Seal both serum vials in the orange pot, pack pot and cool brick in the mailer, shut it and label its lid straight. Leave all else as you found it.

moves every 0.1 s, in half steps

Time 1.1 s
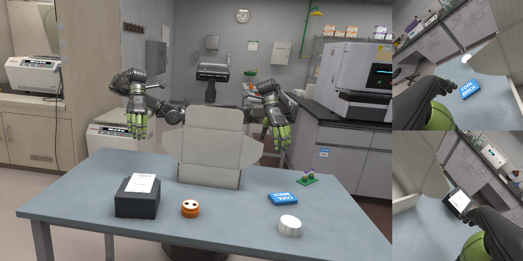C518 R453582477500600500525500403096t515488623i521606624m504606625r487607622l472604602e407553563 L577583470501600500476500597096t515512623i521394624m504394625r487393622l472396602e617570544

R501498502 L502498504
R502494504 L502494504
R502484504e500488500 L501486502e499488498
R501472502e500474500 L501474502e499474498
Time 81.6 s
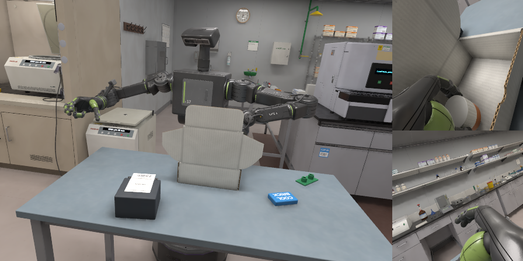C518 R400569473534535413419464454078t515499624i524592626m506593625r491540566l479539559e383575597 L534615472500600500569500573053t516490625i524423626m506422625r490457556l478458551e623553513

R447498519t500511500i500493499m500488500 Lt500504500i500495500m500495501
R455498517t500512500i500490500m500488500 Lt500507500i500489500m500492501r500502503l501502502
R467498515t500513500i500489500m500488500 Lt500504500i499492500r500503504l500501503
R482498509t500511500i500489500m500495500 Lt499500500r500502507l500502505
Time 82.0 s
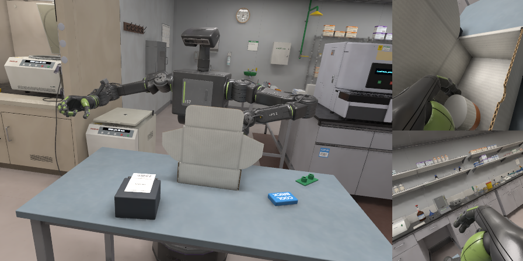C518 R390569476534535413419464454050t515514624i524580626m506577625r491540566l479539559e381570603 L535615472500600500569500573067t516495625i524413626m506414626r490459559l478459554e623553513

Rt500503500i500495500m500495500e497490504
Rt500502500i500496500 Lr500501503
R501496502t500499500m500499500 L501496502r500500502l501500502
Rt500508499i499495499m500497499r500500499l500500499 L501480502r500500502
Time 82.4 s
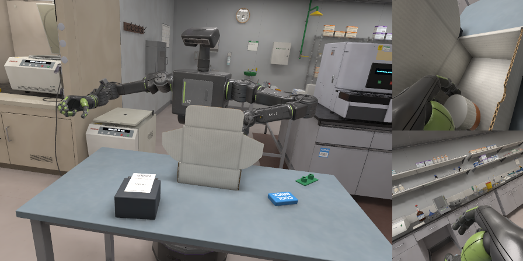C518 R390569476534535413419464454043t515516624i524575626m506575625r491540566l479539559e381569603 L535615472500600500569500573066t515494625i524413626m506413626r490460564l479461557e623553513

Rt500502500i500498500m500499500r499500500l501500500 L500456504r500500502l500500502
Rt500508499i500496499m500496499r500500499l500500499 L502436508l500500502
R501498502t500499500i500502500m500501500r500500501l500500501 L507426514t500504500i500496500m500496500r500500501
Ri500502500 L530430514500506500500t500516500i500484500m500484500
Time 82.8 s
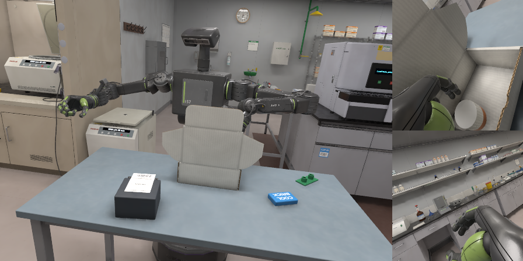C518 R390569476534535413419464454034t515522624i524572625m506572625r490540565l479539559e381569603 L535603473500600500569500573067t515494625i524412626m506412626r490460566l478461559e625550515

L558442510500512500500t500518499m500481500
L582462506501516502500
L596480501501518502500i500495499
L599496495500520500500
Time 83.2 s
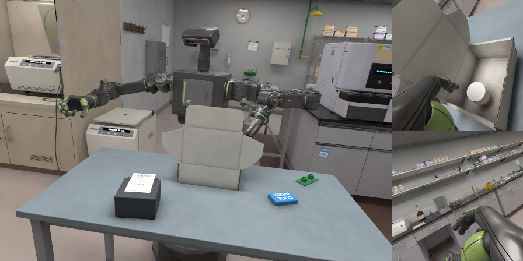C518 R390569476534535413419464454039t515520624i524574625m506574625r490540566l479539560e381569603 L554594474500600500577501564096t515511623i524396625m506394626r490460566l479461560e634548530

L600508488500522500500
L596518481500522500500
L591528472499522498500
L582536459499524498500
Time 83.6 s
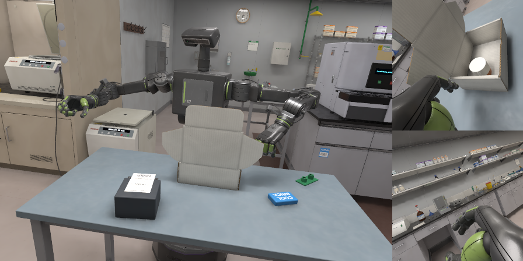C518 R390569476534535413419464454039t515520624i524574625m506574625r490540566l479539560e381569603 L574599468500600500587500550096t515512623i524396625m506393626r490460566l479461560e638549540

L571540446499524498500
L554540431499524498500
L538538421499524498500
Re500502500 L523532420499522498500e460502417
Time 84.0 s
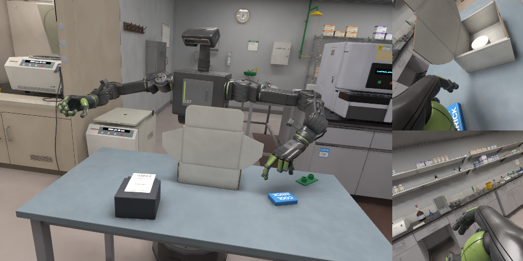C518 R390569476534535413419464454039t515520624i524574625m506574625r490540566l479539560e381569603 L585608452500600501594500534096t515512623i524396625m506393626r490460566l479461560e633550529

L514524425497518499500
L508512439497514499500
L505510459499510498500
L502504478
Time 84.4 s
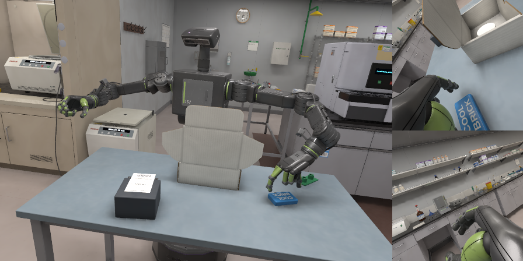C518 R390569476534535413419464454039t515520624i524574625m506574625r490540566l479539560e381569603 L586612440500600500597500524096t515512623i524396625m506393626r490460566l479461560e624551515

L502500495
hold
hold
hold
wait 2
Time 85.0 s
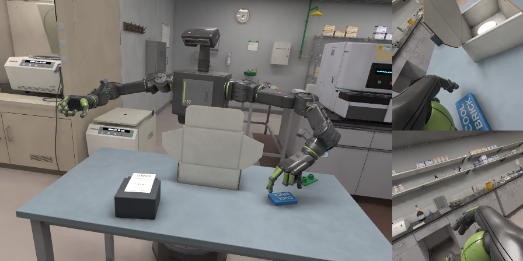C518 R390569476534535413419464454039t515520624i524574625m506574625r490540566l479539560e381569603 L587612439500600500597500524096t515512623i524396625m506393626r490460566l479461560e624551514

R499498503
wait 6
R499498503
hold
hold
hold
L499500503t500499501i500499500m500501500
L501512502
L501528502
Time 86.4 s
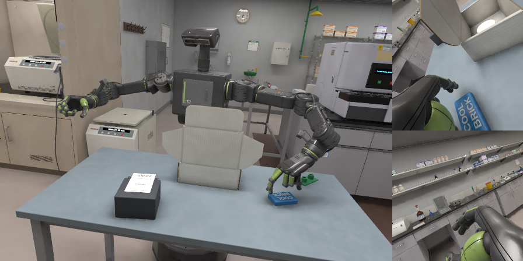C518 R390569476534535413419464454039t515520624i524574625m506574625r490540566l479539560e381569603 L587614439500600500597500525096t515511623i524395625m506394626r490460566l479461560e624551514

L501536502
L502536499
L503530501500502500500
L501522502
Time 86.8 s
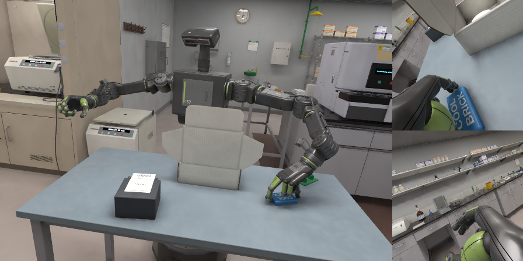C518 R390569476534535413419464454039t515520624i524574625m506574625r490540566l479539560e381569603 L587622439500600500597500524096t515511623i524395624m506394626r490460566l479461560e622554513

L499510503
hold
L501498502
Lt500492501i500507501m500504500
hold
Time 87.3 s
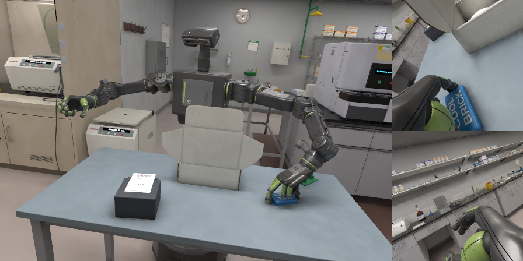C518 R390569476534535413419464454039t515520624i524574625m506574625r490540566l479539560e381569604 L587623439500600500597500524096t515509624i524397625m506395626r490460566l479461560e622554512

Lt500493501i500506501m500504500
Lt500501500i500499500m500504500
Lt500501500m500504500
Lm500504500
Lm500505500
Lt500494501i500503501m500502500
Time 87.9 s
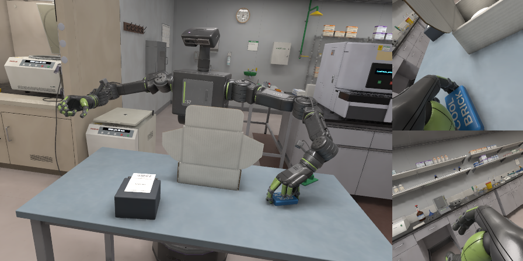C518 R390569476534535413419464454039t515520624i524574625m506574625r490540566l479539560e381569604 L587623439500600500597500524090t515506624i524399625m506403625r490460566l479461560e622554512

Lt500481502i499509502m500507500r500500498l500500498
Lt501468501i499515502m500513500r500500497
Lt501465500i499516502m500516499r500500497l501500497
Li499516501m500517499r500500497
Lr500500497l501499498
